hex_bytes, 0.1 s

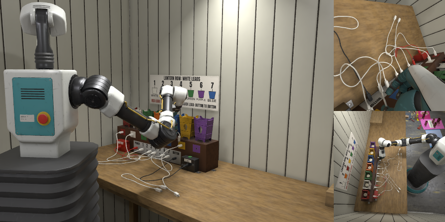R 30 339 1527, 34 93 17, -91 27 32, 9, tips 12 30 124, 15 66 125, 6 44 74, -10 40 66, -21 39 60. Base. Camera 530, 0 14 99, 100 0 0

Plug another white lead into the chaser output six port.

8B973686A7FC8847B3E2D80F7F2800800800800800800800800800800800800800800800800
